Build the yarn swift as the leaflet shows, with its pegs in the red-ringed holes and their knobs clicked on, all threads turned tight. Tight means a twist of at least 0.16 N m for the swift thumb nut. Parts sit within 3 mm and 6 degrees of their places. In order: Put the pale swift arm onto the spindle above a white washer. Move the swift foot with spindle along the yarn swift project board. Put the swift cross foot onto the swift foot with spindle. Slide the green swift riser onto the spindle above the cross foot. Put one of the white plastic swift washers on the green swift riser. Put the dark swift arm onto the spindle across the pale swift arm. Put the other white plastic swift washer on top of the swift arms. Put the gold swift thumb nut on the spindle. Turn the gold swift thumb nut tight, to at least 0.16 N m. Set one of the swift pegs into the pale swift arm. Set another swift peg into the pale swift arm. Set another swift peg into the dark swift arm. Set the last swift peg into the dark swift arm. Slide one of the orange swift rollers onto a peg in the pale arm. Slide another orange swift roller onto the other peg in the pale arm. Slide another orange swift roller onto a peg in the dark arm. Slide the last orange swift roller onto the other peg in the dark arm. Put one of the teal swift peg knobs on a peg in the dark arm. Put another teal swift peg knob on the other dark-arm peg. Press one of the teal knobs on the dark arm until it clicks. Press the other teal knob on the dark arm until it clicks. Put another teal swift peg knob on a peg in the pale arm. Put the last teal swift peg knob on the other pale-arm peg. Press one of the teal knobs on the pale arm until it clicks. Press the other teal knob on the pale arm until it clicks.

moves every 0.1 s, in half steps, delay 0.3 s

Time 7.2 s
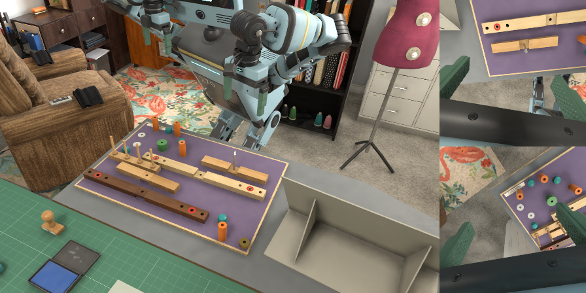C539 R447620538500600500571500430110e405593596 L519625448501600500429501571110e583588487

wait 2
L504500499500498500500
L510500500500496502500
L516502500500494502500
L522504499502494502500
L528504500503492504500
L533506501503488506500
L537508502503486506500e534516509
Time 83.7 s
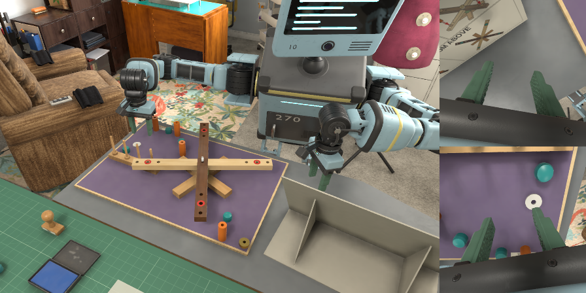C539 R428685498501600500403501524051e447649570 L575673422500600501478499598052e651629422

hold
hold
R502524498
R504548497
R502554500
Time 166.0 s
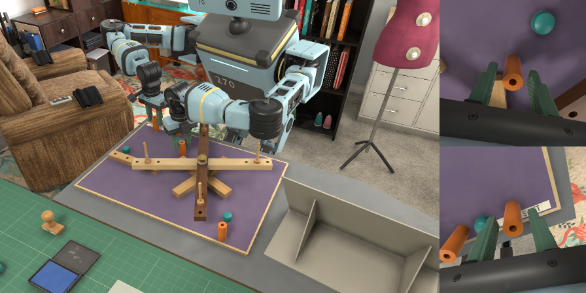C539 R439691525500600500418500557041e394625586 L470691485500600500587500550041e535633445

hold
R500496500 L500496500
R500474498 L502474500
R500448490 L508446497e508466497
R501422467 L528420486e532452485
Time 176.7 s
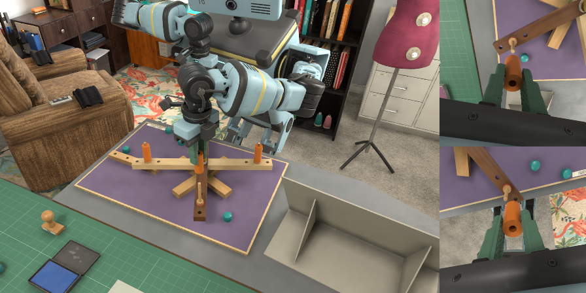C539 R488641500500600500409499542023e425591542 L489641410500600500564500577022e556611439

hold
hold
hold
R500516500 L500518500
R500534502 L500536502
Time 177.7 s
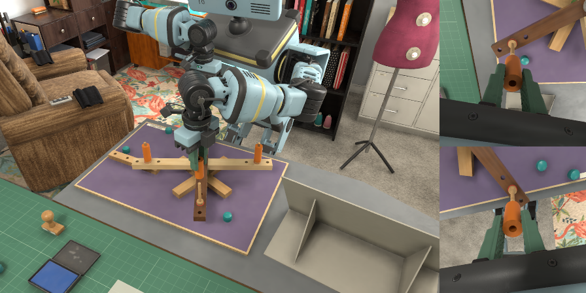C539 R489648500500600500409500542023e424595540 L489648410500600500564500577022e558615437

R500514500 L500514500
R500516500 L500518500
R500518500 L500518500e506500499
R500512500 L500512500e504500499
Le502502500
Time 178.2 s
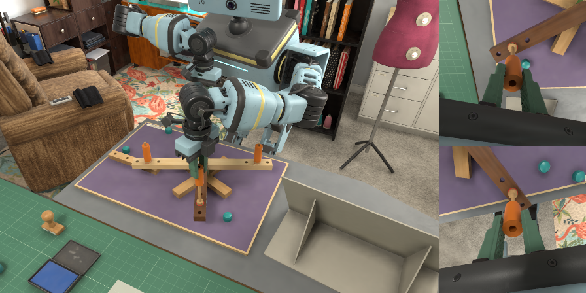C539 R489653500500600500409500542023e424597539 L489654410500600500564500577022e559618437

hold
hold
R500520500 L500522500
R498542500 L502542500
R500558500 L502558500
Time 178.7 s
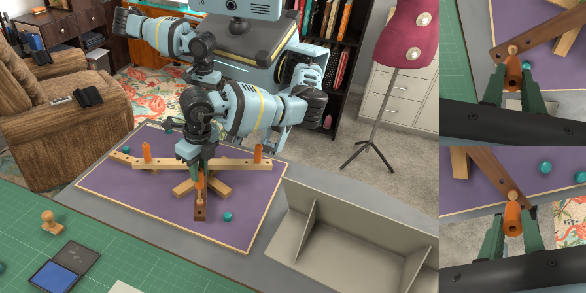C539 R489655500500600500409500542023e423598539 L489656410500600500564500577022e559618436

R500558500 L500558498
R500546502 L500548500
R500530502 L500530500
R500516502 L500514500e502500500
hold
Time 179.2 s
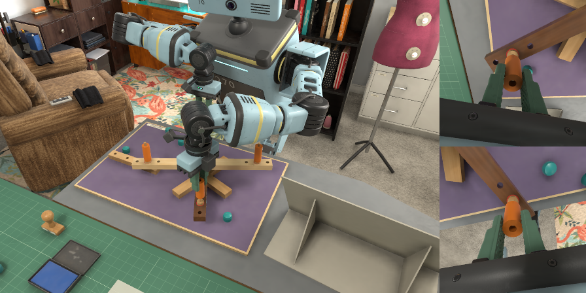C539 R489667500500600500409499542023e422604536 L490668409500600501564499577022e561625435

hold
hold
hold
hold
R500500500500500500522 L500500500500500500524
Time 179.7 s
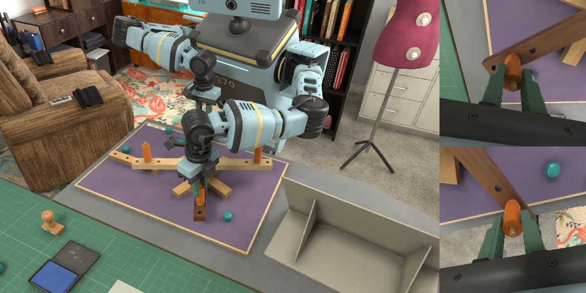C539 R489670500500600500409500542023e422605536 L490671410500600500564500577022e561625435

hold
hold
hold
R500496500 L500496500
R500476500 L500474500
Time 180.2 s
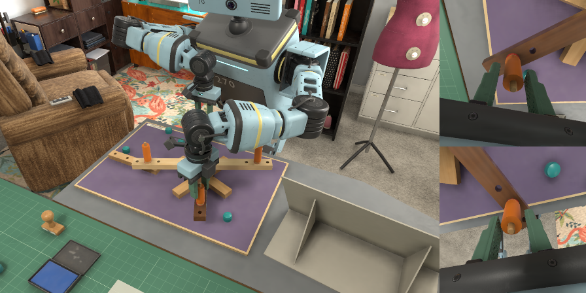C539 R489670500500600500409500542045e422605536 L490671410500600500564500577046e561625435

R498452500 L500452500500498500500
R494436503e499464520 L506438501500494500500
R483438509500502500500 L515442504500486500500
R457468523500506500500 L537472502500468500500
R431506537500508500500 L557514503500450500500e563504490
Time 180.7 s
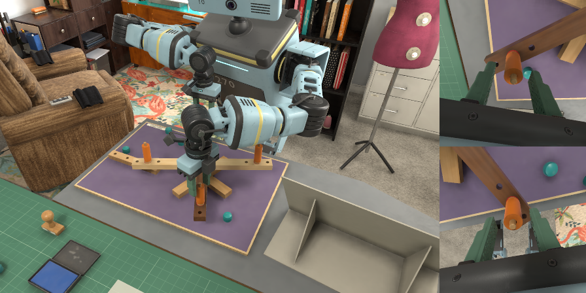C539 R488662500500600500409500542045e422601538 L490663410500600500562500578046e561621436

R414538548502510500500 L567558502500440500500e579522490
R411556550502512500500 L567586504500442500500
R415568550500512500500 L553606504502454500500
R420576547500510500500 L535610503502470500500
R426584542500510500500 L518592501500484500500
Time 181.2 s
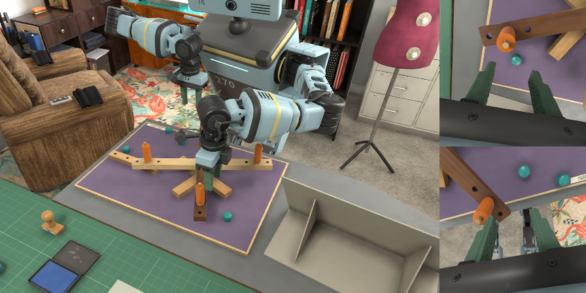C539 R473662509500600500412500548045e408604555 L503666410500600500528500596046e577624434

R437588536500508500500e465550562 L508566501
R458576527500506500500 L502536500500498500500
R478556514
R493532505
hold
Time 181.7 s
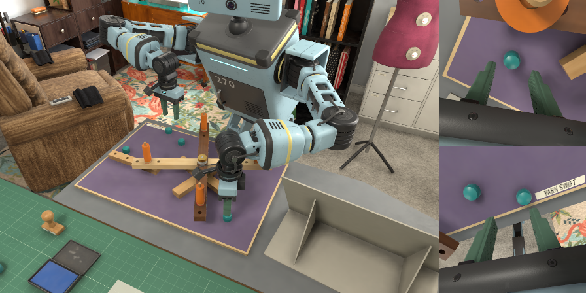C539 R453684520501600500417501556045e397618572 L509690411500600500509500600046e583634434

R500500500
hold
R500504500 L500504500
R500522500500500502500 L500522500500500498500
R500542500 L502542500e494510499
R500548500 L500548500
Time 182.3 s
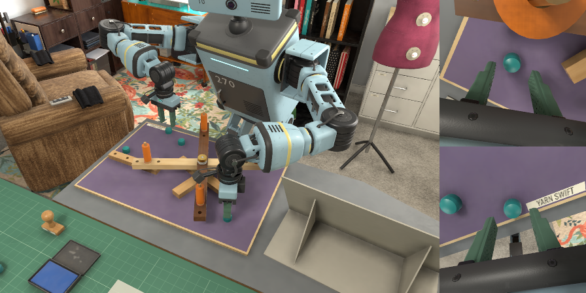C539 R452690521501600500418501557045e397620573 L509690411500600500508500600046e583634434

R500540500 L500538498
R500522500 L500522500
hold
hold
hold
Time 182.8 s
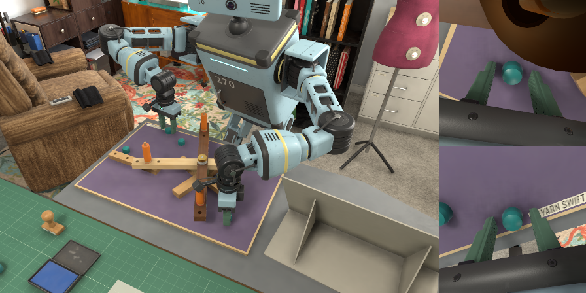C539 R452700521500600500418500557045e397626571 L509700410501600500508500600046e582637434

R500500500500500500460 L502500500500500500460
R500500500500500500460 L502500500500500500460
R500500500500500500460 L500500500500500500460
L500500500500500500472
hold
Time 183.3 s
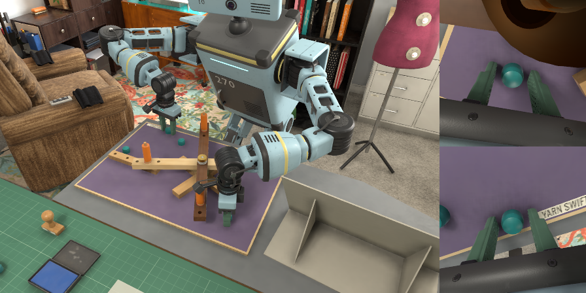C539 R452700521500600500418500557027e397626571 L510700410501600500508500600029e582637434

L500500500
R502484500e504484497 L498486500
R502456498e504468501 L498460500
R513424492500498500500e507456495 L492424499
R530398483500496500500e515442477 L484396498
R549386474500494500500e528432459 L469380499e486472502
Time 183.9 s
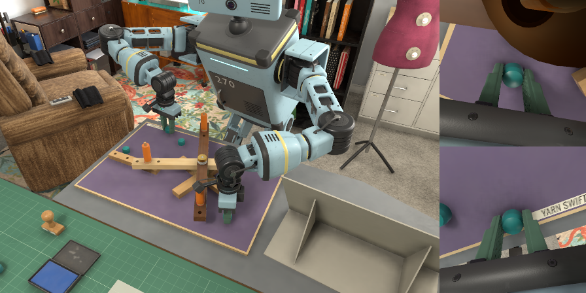C539 R452696521500600500418500557027e397623571 L509696410500600500508500600027e582635434

R563386464500492500500e538428444 L457372497e452444501
R573398458502492500500e548438434 L451388497e437436510
R578400452500490500500e558436430 L439380495e426432516
R586414452502488498500e562448430 L441410499
R591418449500488498500 L449432498
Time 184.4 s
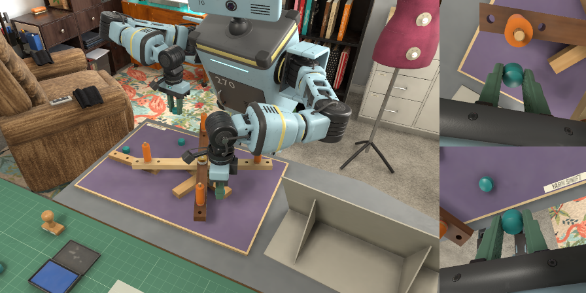C539 R465667513499600499414499552027e405605560 L500665410500600500508500600027e572622434

R586440452500490500500 L465462497
R567474461500492500500 L484486498
R541496475
R517500489 L500500500500500502500
hold
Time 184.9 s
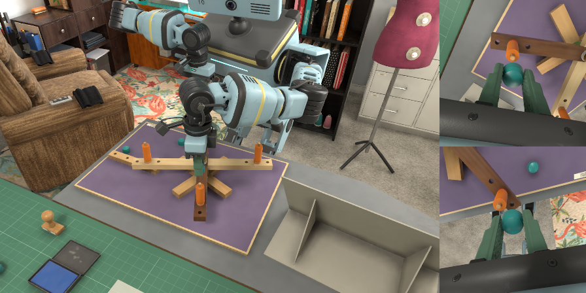C539 R487649501499600500410499543027e423595542 L490650409501600500508500600027e558614438

R498500500500498500500
hold
R500502500500500500500
hold
hold
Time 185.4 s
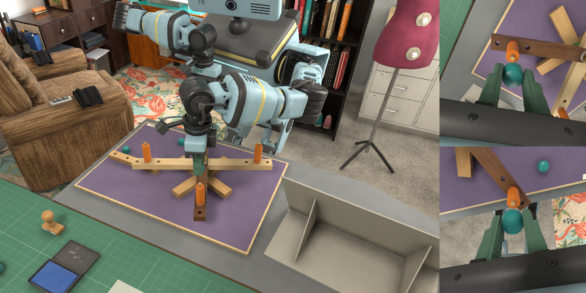C539 R489649500500600500409500542027e424595540 L490650409500600500508500600027e559614437

R500518500 L500520500
R498538500 L500540500
R498546500 L502548500
R498542500 L502542500
R500532500 L502532500
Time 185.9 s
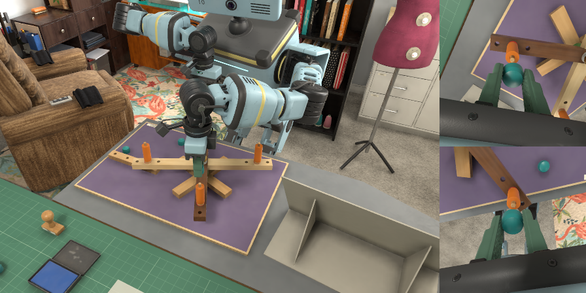C539 R489654500500600500409500542027e424597540 L490654410500600500508500600027e559616437

R500524502 L500522500
R500516500 L500516500
R500514500 L500514500
R500514500 L500514500
R500514500 L500514500
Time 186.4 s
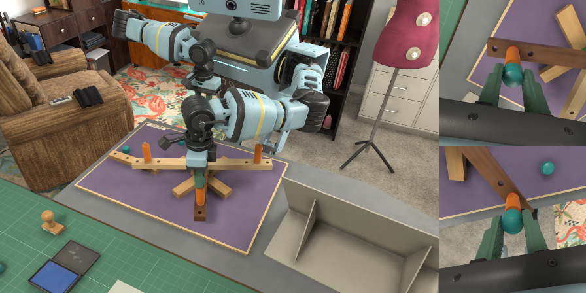C539 R489662500500600500409500542027e423600538 L490662409500600500508500600027e561621436

hold
R500502500
hold
hold
R500500500500500500518 L500500500500500500519
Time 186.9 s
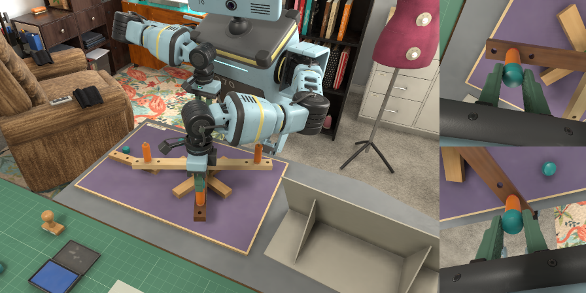C539 R489664500500600500409500542027e423602538 L490664409500600500508500600027e561622435

hold
hold
hold
R500490500 L500492500
R500474500 L500476500
R500464500 L498464500
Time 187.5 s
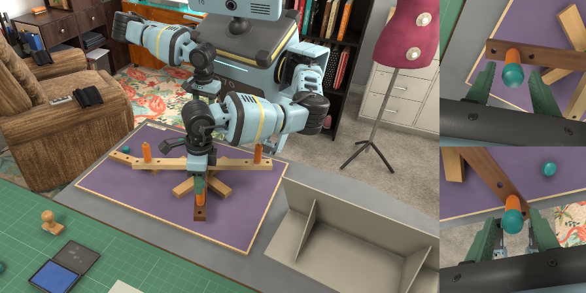C539 R489664500500600500409500542045e423602538 L490664409500600500508500600046e561622435

R500464500 L498462502e495478505
R500474500 L498472502e497480505
R500488500 L500486500
hold
L500500498
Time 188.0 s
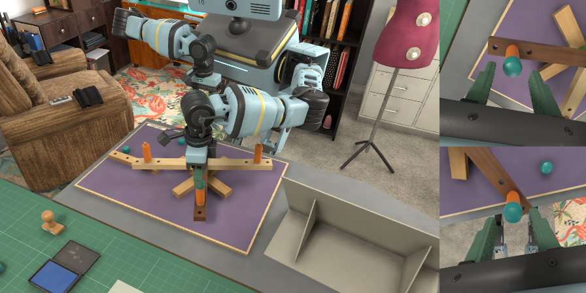C539 R489656500500600500409500542045e423598539 L490657410500600500508500600046e560618436

hold
R500500500500500500460 L500500500500500500460
R500500500500500500460 L500500502500500500460
R500506500500500500461 L500506502500500500463
R500516502e500500500 L500516500
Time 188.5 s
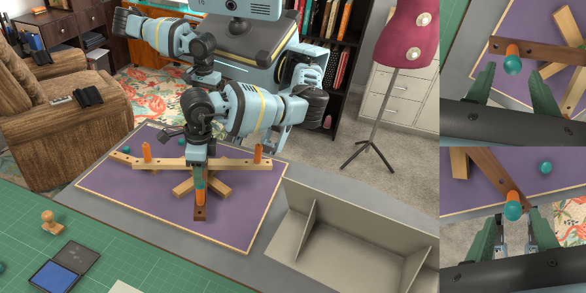C539 R489656500500600500409500542032e423598539 L490656410500600500508500600030e560617436

R500524502 L500522498
R498522500 L500522498
R500520500 L500522500
R500524500 L500528500
R498526498 L500530498
